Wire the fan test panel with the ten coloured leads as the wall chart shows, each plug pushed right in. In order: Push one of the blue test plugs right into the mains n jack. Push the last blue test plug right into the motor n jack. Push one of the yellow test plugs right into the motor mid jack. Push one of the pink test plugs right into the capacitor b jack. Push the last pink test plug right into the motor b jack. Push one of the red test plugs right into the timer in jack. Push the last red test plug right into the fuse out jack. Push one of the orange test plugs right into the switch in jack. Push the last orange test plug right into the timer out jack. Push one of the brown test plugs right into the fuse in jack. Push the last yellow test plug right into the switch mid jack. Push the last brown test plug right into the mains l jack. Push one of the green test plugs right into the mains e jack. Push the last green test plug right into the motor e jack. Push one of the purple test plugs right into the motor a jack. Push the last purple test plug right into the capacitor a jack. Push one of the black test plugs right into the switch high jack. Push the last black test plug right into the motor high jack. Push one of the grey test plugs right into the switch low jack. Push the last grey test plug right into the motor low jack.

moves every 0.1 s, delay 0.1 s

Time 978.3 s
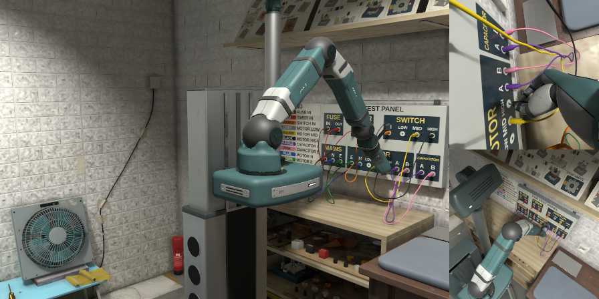C507 R656569640540536584527583451000t516536624i516558625m507545564e575464573

hold
hold
hold
hold
hold
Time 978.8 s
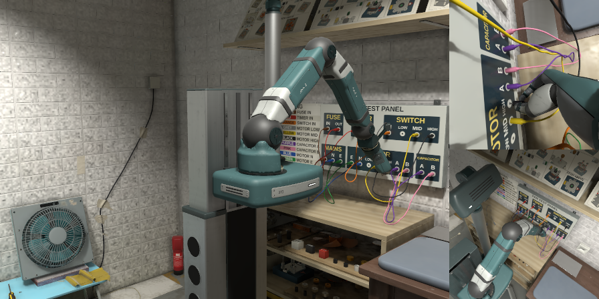C507 R656569640540536584527583451000t516536624i516558625m507545565e575464573

R501500501
R502500502
hold
R502499501t500507498i501494498
Rt500508498i501493498m500500499
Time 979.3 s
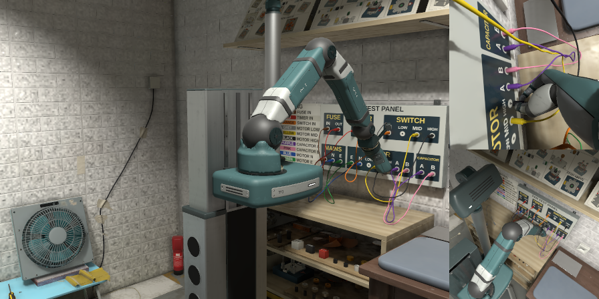C507 R657569640540536584527583451000t515536624i516558625m507545565e575465573

Rt501509497i502491497
R501500502t501510497i501490497m500500498
Rt502511496i502489496
Ri502489496
Rt500501500i500498500
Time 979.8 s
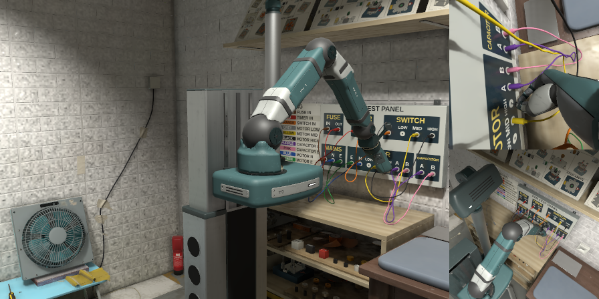C507 R657568641540536584527583451000t515542623i517553624m507545563e575465573

Rt500499500i499500500m500500501
Rt500499502i499506502m499499511
Rt500501501
hold
Rt500504500
